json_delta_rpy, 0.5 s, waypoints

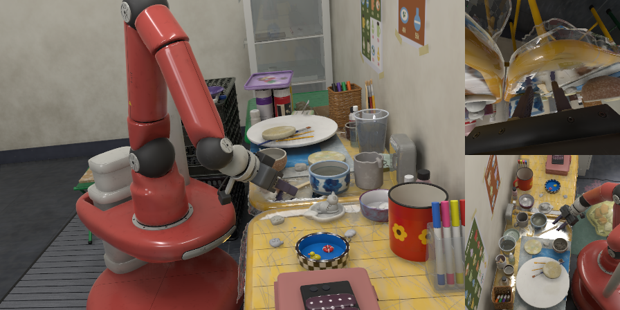R 391 157 516, 14 75 -65, -98 18 0, 36. Camera 1093 -564 1010, -72 59 -37, 66 74 -12

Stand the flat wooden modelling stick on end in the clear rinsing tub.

{"arm": {"position": {"x": 0.3, "y": 0.0, "z": -0.6}, "grip": 0.00}}
